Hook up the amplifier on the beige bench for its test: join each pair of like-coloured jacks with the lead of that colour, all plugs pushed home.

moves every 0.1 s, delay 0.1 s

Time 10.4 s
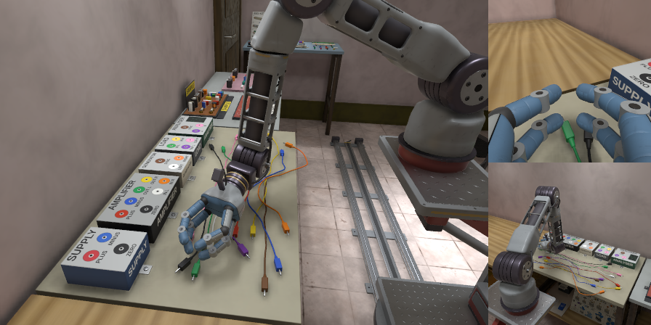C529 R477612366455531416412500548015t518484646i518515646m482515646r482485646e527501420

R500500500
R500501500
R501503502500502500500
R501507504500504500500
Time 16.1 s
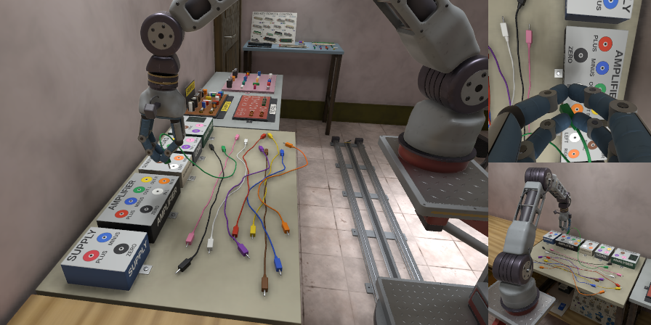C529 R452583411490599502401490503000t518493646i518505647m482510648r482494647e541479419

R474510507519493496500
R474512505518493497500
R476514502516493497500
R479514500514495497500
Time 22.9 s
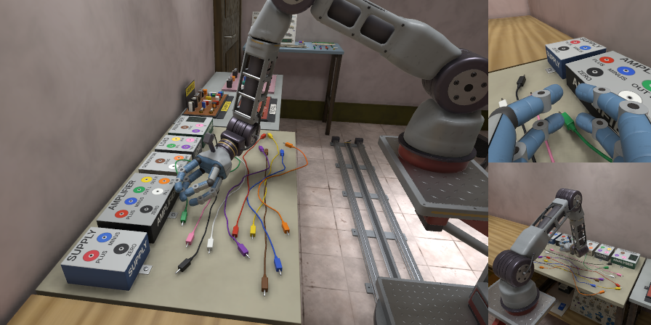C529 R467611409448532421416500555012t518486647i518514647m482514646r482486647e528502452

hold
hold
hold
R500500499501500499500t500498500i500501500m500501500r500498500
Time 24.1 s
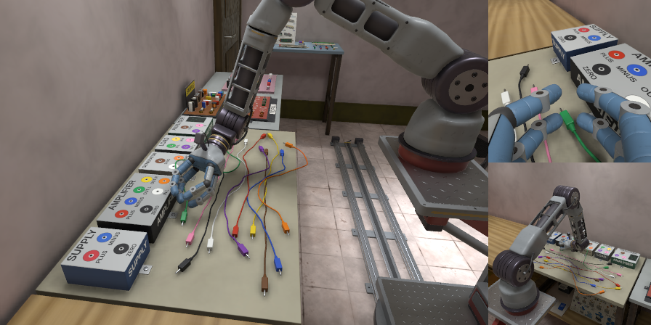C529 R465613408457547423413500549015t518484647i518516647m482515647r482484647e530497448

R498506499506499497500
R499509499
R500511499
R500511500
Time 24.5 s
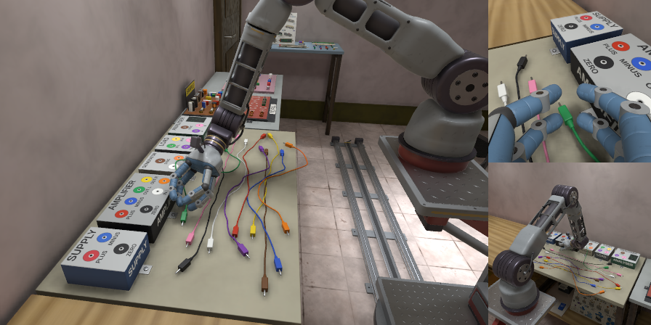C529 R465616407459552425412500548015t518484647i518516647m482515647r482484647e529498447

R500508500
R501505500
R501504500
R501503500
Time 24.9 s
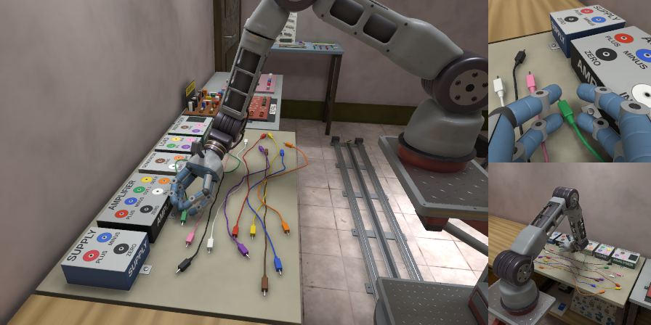C529 R465619407459552425412500548015t518484647i518516647m482515647r482484647e528500447

R500503500t500502500i500498500m500498500r500502500
Rt500505500i500495500m500495500r500505500
R499500500i500495500r500505500
R499499500t500505500i500495500m500495500r500505500
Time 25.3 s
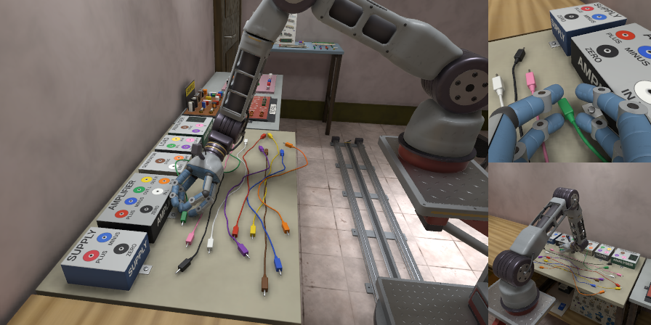C529 R465620407459552425412500548008t518488647i518512647m482512647r482487647e528500447

Rt500505500i500494500m500499500r500501500
Rt500505500i500495500
Rt500505500i500494500
Rt500505500i500494499
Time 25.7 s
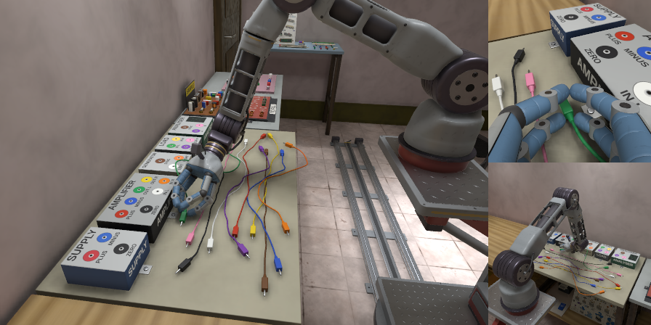C529 R465620407459552425412500548000t518494647i518507647m482512647r482487647e528500447

Rt500506499i500493499
Rt500504498i500493497m500494498r500507498
Rt500507496i500488494m500489496r500511495
Rt500505498i500491496m500493498r500508498
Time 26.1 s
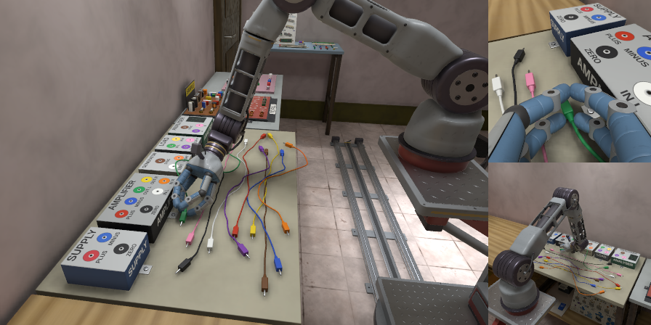C529 R465620407459552425412500548000t518495647i518506648m482510646r482490647e528500447

Rt500517491i500475486m500478489r500523489
R500497500t500529481i500460470m500463474r500538474
R500494501t500535473i500453458m500456463r500545463
R501489501t500534475
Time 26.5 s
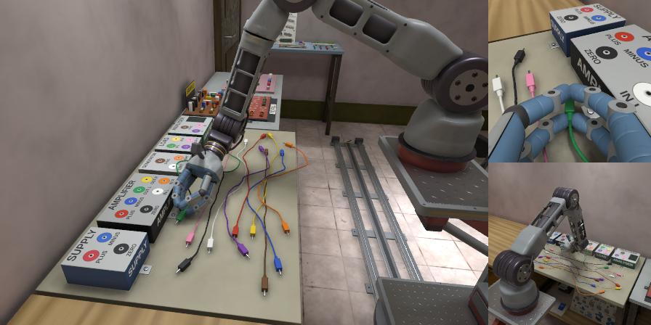C529 R465618407459552425412500548000t518497646i518505647m482508646r482492646e528499447

R501484502t500533475i500453459m500456464
R502475503503498499500
R503467504507497499500
R503460504511495498500
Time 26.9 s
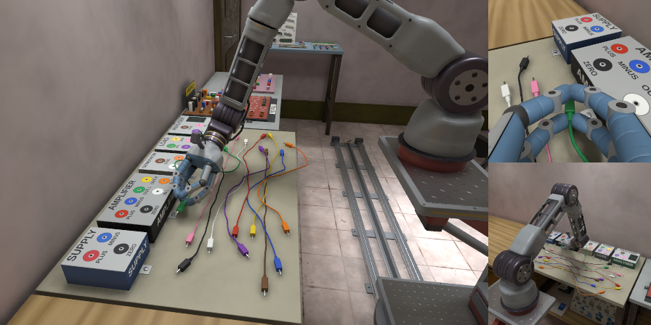C529 R466609409461556427411499546000t518497646i518506647m482508646r482492646e533490446

R502457505515494497500
R500460506517493496500
R498465505518492496500
R495472504518492496500
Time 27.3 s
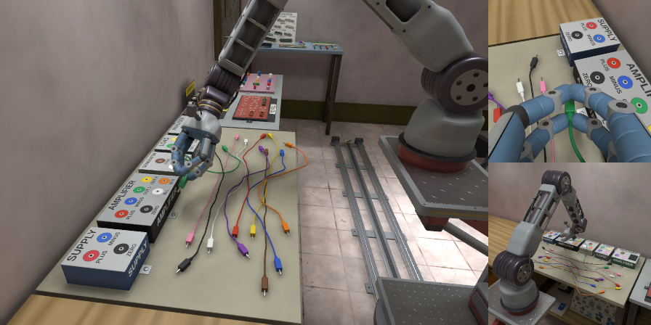C529 R466594411470573438407493537000t518497646i518506647m482508646r482492646e544475441

R494475504519492497500
R492480504519493497500
R490484503519493497500
R488488502519492496500
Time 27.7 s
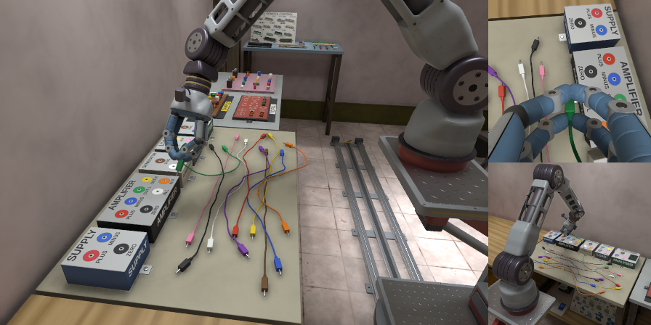C529 R463585413479588457404489525000t518497646i518506647m482508646r482492646e549470435

R487491502519492496500
R485493502519493496500
R484495502519493497500
R482498502519493497500
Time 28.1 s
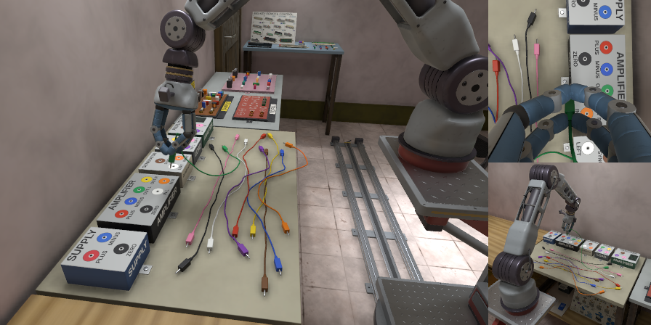C529 R458582415487597479401490511000t518497646i518506647m482508646r482492646e546472429

R481501501518492497500
R478503500518492496500
R477506500519493497500
R475510499519493497500
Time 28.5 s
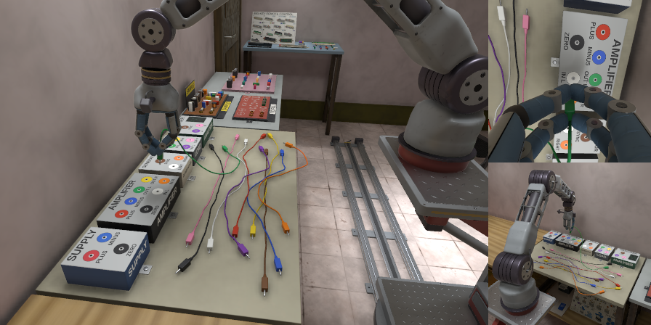C529 R449583416493600504400493498000t518497646i518506647m482508646r482492646e539481421

R475511498518493497500
R475514497516494497500
R478515496514494498500
R482516496510496499500
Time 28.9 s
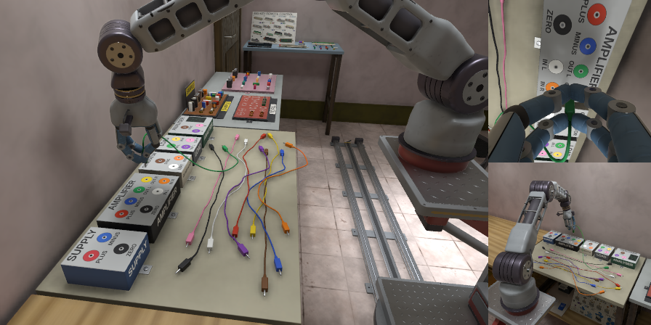C529 R439588415496597526401499488000t518497646i518506647m482508646r482492646e530497414

R486513497505498499500
R492508498502499500500
hold
R500500499
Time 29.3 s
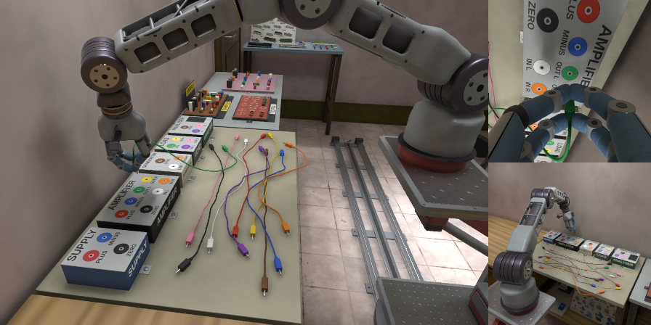C529 R436592414496595531401500486000t518497646i518506647m482508646r482492646e527504412

hold
hold
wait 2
R500504498
R500509496
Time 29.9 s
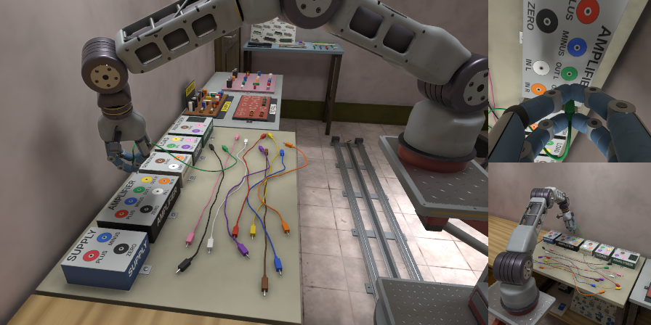C529 R435592414496595530401500486000t518497646i518506647m482508646r482492646e527504411

R500513495
R501514496
R501514497
R500512498
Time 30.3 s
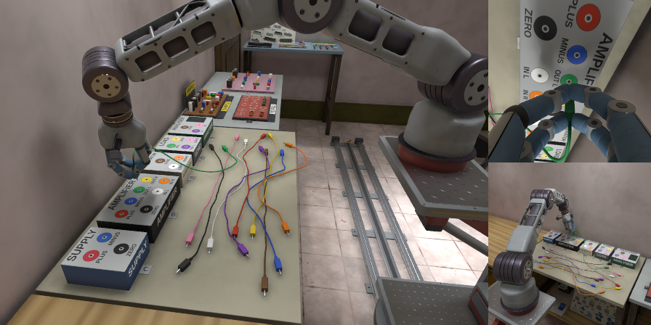C529 R436597413496595531401500486000t518497646i518506647m482508646r482492646e526507410

R500509499
R500507500
R500507500
R500507500
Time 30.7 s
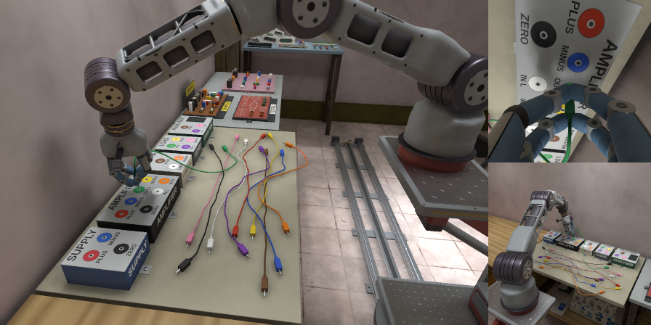C529 R436601412496595531401500486000t518497646i518506647m482508646r482492646e525508410

R500507500
R500507500
hold
R500503500
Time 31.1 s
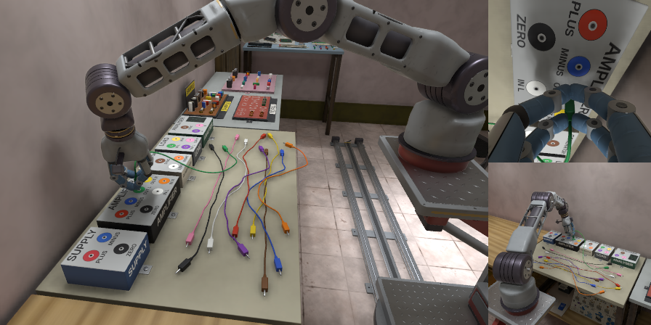C529 R436603412496595531401500486000t518497646i518506647m482508646r482492646e525509410

hold
Rr500544464
R500503500
R500506500
R500509501
R500511501
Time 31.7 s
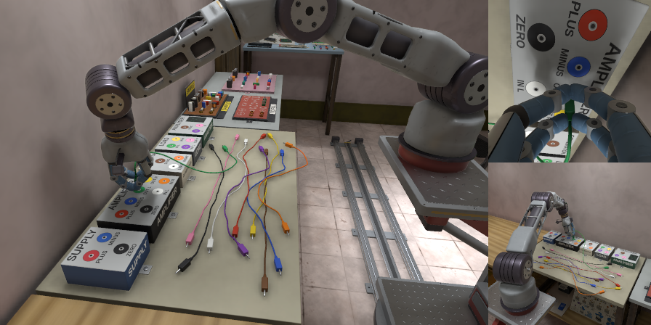C529 R436604412496595531401500486000t518497646i518506647m482508646r482492646e525510410

R501511501
R501513501
R501514501
R501515501499500499500
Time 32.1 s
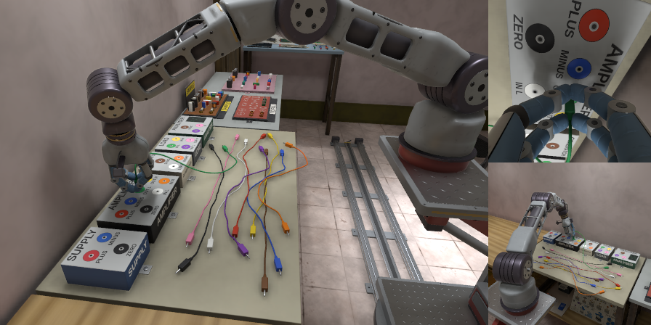C529 R436605412495595531401499486000t518497646i518506647m482508646r482492646e524511410

R501512500
R501513499
R502513498
R501513498
hold
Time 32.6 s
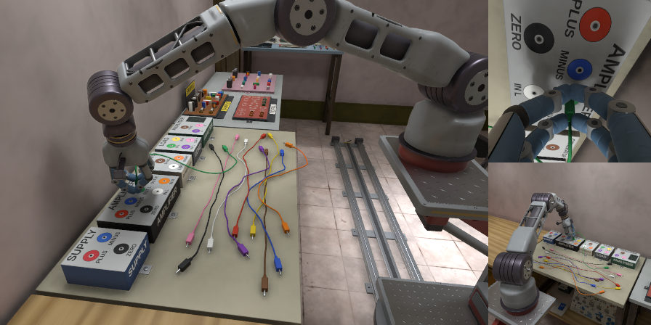C529 R436606413495595532401499487000t518497646i518506647m482508646r482492646e524511410

R500513500
R500512502
R500508501
R500504499
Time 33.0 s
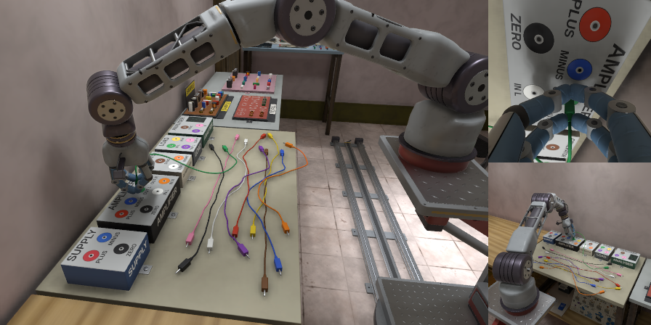C529 R436606413496595532401500487000t518497646i518506647m482508646r482492646e524511410

hold
R500503499
hold
hold
Rt500529479i500457464m500459468r500541468
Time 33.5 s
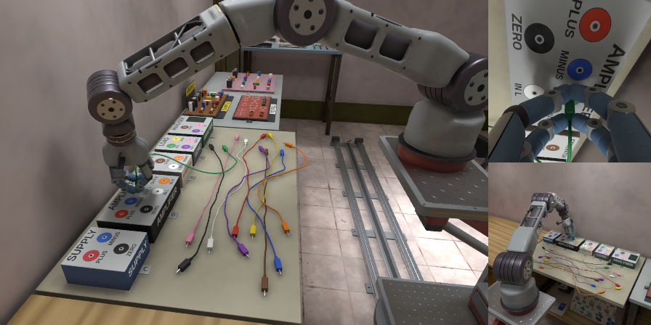C529 R436606413496595531401500487000t518497646i518506647m482508646r482492646e524511410

R500502499t500513490i500475483m500476485r500524485
Rt500493499i500502497m500500498r500500498
R500501499t500486501i500513500m500510501r500490501
R500499499m500512501r500489501
R500496499m500512502r500489502
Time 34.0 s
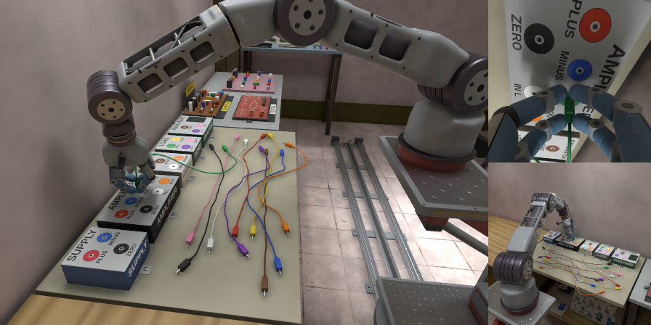C529 R436606412496595531401500486013t518485646i518514646m482515646r482485646e524511410

R500489499m500504501r500496501
R501483499500499499500
R502483500500495497500m500498500r500502500
R503487501500491494500
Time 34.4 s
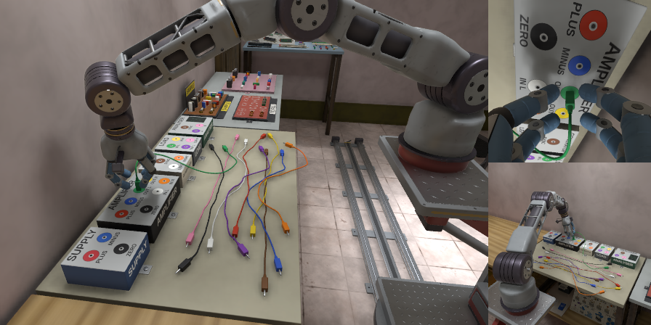C529 R436600412497595530401502484020t518482647i518518647m482519647r482481647e525508410

R505490502501487491500
R506490503501485490500
R506491504501484489500
R507491506501484489500t500502500i500498500m500498500r500502500
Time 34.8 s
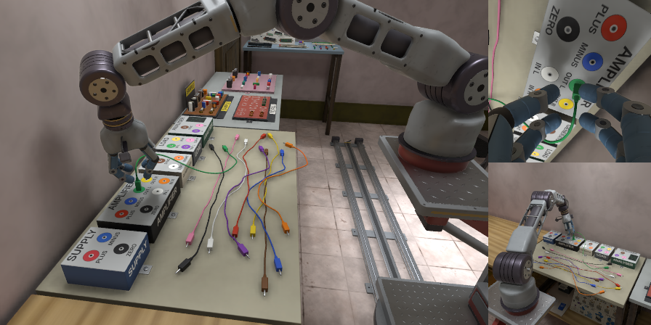C529 R439596413503595531408515465020t518482647i518518647m482518647r482482647e525508410

R508493507501483489500m500498499r500502499
R509493508501483489500t500510497i500486495m500486495r500514495
R509495510501483488500t500501500i500499500m500499500r500502500
R509495511501483488500t500504498i500494498m500495498r500506498
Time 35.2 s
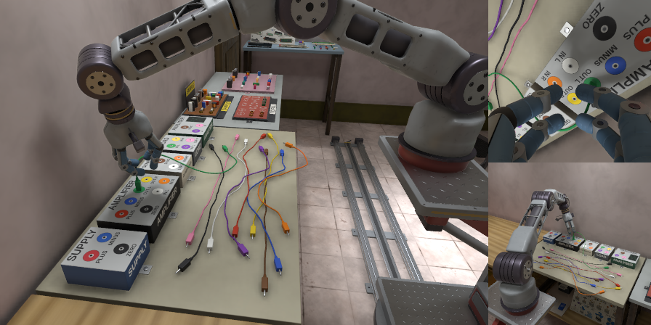C529 R442593417510593534422529444005t518489645i518510644m482510644r482490644e525508411

R509495512501484488500t500497501i500504502m500504502r500496502
R510495512501484489500
R510497513501483489500
R511497514501483489500m500501501
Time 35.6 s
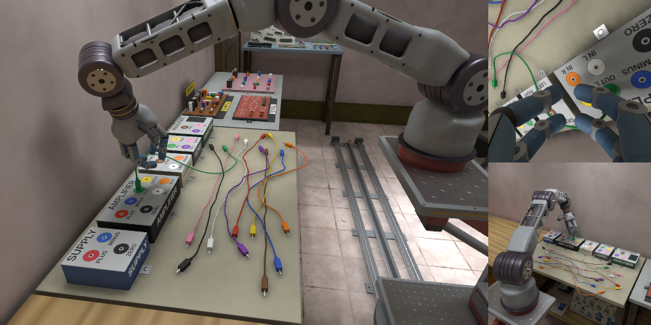C529 R446591422516591539443541429011t518486646i518513646m482514646r482487646e525507413

R510497515501484489500
R511496516501484488500
R511498517501483488500
R512499518501483489500
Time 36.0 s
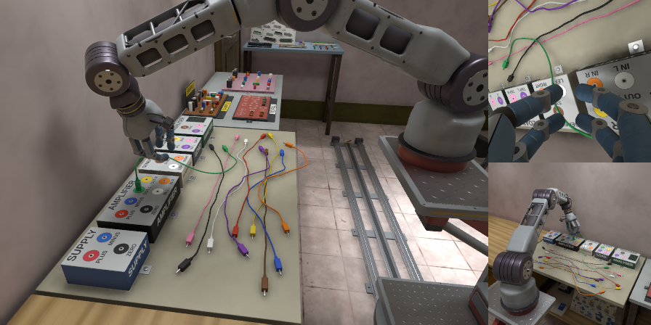C529 R451590428521587545469549419012t518486646i518514646m482514647r482487646e526505414

R511498518500483489500
R511498518501484489500
R512500519502484488500
R512500520503484488500
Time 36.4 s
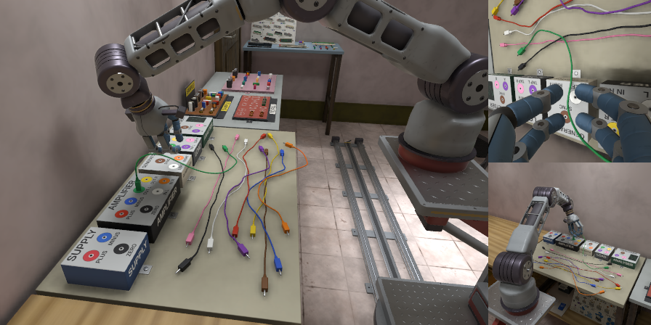C529 R456590436523583551497553415012t518486646i518514646m482514647r482487646e527501416

R512500521504484488500
R512500521505485488500
R512501521506485488500
R512502521506485488500
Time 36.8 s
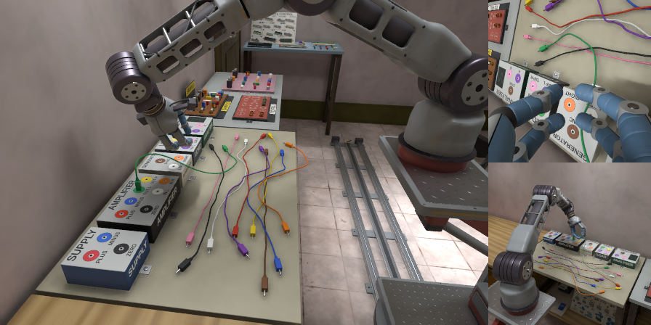C529 R461590445525575561524556421012t518486646i518514646m482514647r482487646e528499417

R513502522506485488500
R513502522506485488500
R513503523506485488500
R513504523506485488500
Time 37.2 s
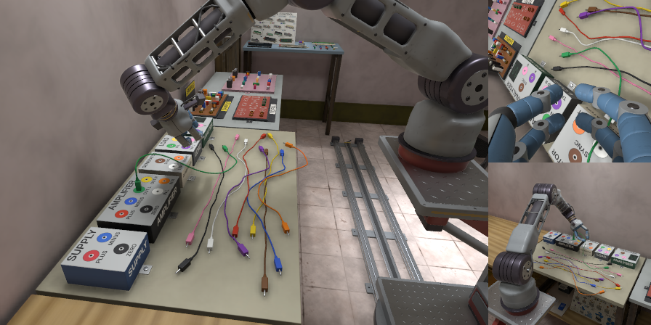C529 R466590455522565572550556434012t518486646i518514646m482514647r482487646e530496418

R513504524506485488500
R513504524506485488500
R513505524506485488500
R513506525506485488500
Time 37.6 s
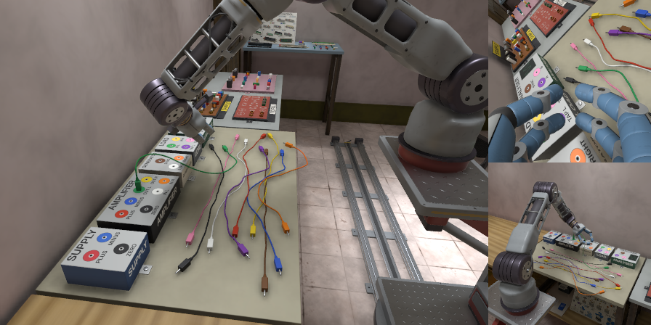C529 R471592465516556582571550451012t518486646i518514646m482514647r482487646e531493420

R514507525506485488500
R514508525506485488500
R514508524506485488500
R513509525506485488500
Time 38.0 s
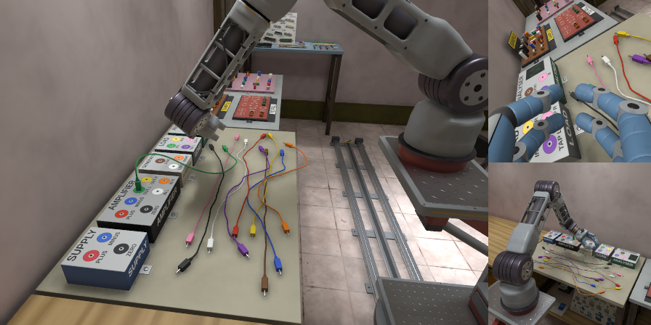C529 R476595475507546588588540473012t518486646i518514646m482514647r482487646e531492423

R513510525506485488500
R513511524506485488500
R513512524506485488500
R512514523506485488500
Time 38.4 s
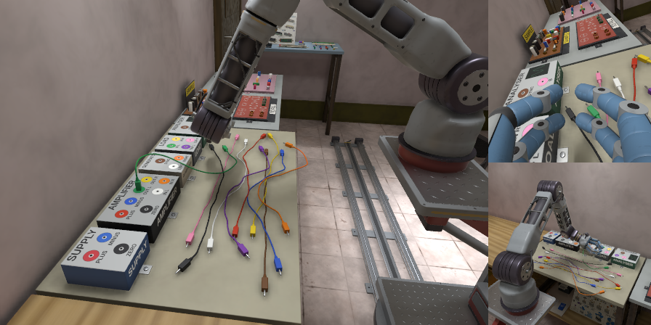C529 R481599485495538592597525495012t518486646i518514646m482514647r482487646e531492428

R511516521506485488500
R511518519506486488500
R508519515505487489500
R506518511504489491500
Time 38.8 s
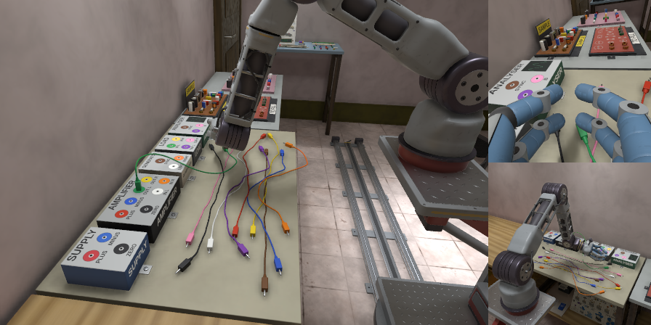C529 R485606493482533593598508516012t518486646i518514646m482514647r482487646e529496433

R503516506503491493500
R502513504503493495500
R500508502
hold
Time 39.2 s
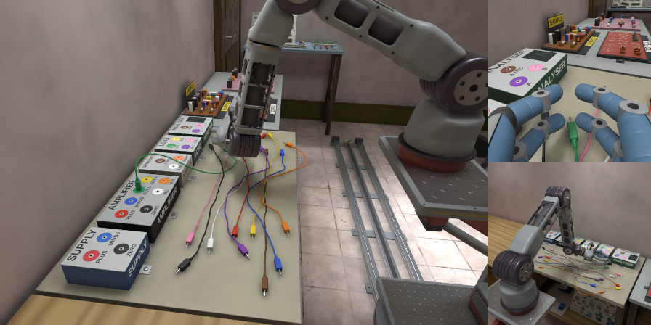C529 R486611495475531592597500526012t518486646i518514646m482514647r482487646e527501436

hold
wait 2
R502501498498501499500
R503503497497501499500
R503504497495502499500
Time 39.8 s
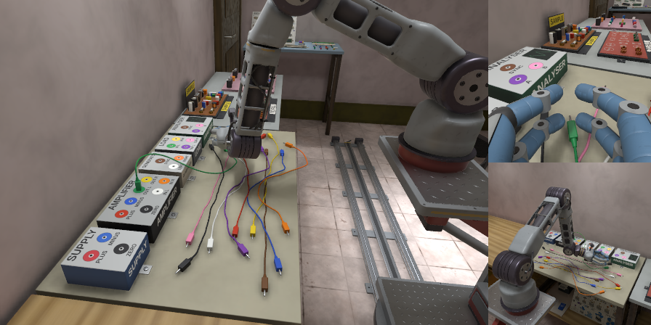C529 R486611495476533591597500525012t518486646i518514646m482514647r482487646e527500435

R502506499495503499500
R501508499495503499500
R501511499495502499500
R501511499497501499500
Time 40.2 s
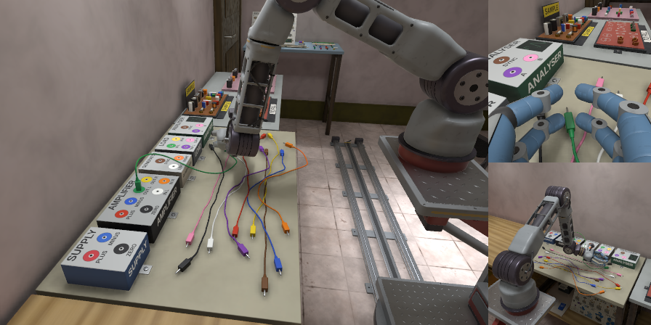C529 R487615494480539590598500522012t518486646i518514646m482514647r482487646e527500436

R501511500
R501510500
R500507500
R496505499
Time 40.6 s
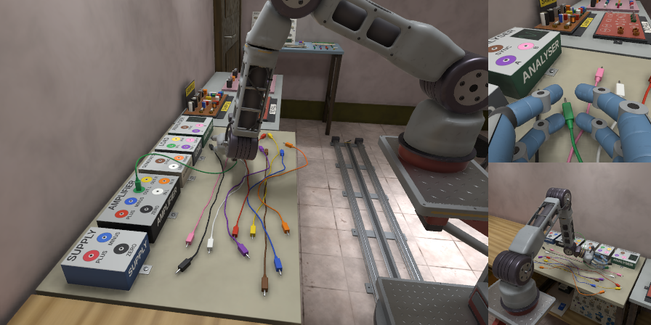C529 R487619494480540589598500521012t518486646i518514646m482514647r482487646e526503436

R492503498
R491502498
R493502499
R496503499
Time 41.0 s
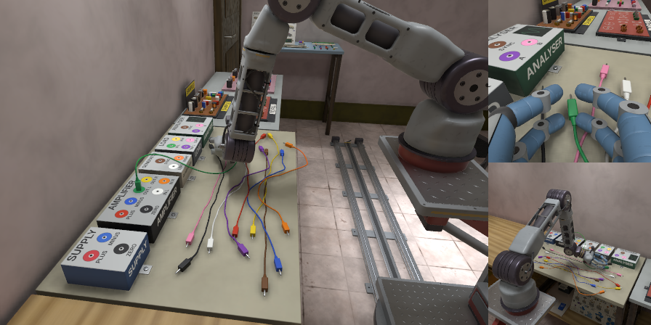C529 R485620493480540589598500521012t518486646i518514646m482514647r482487646e525504435

R498504500
R500504500
hold
hold
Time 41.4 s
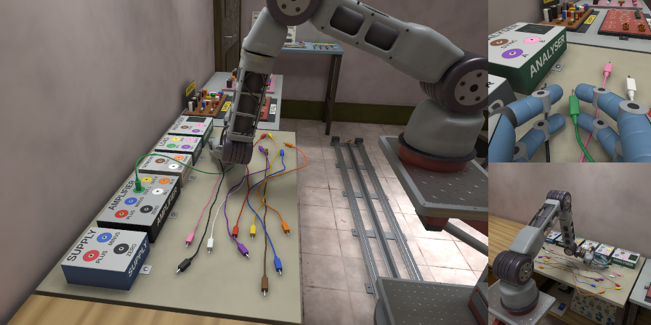C529 R484621493480540589598500521012t518486646i518514646m482515647r482487646e524505435

Rm500498499
Rt500501500i500499500m500499499r500501500
Rt500504500i500496500m500499500r500504500
R500501501m500500501
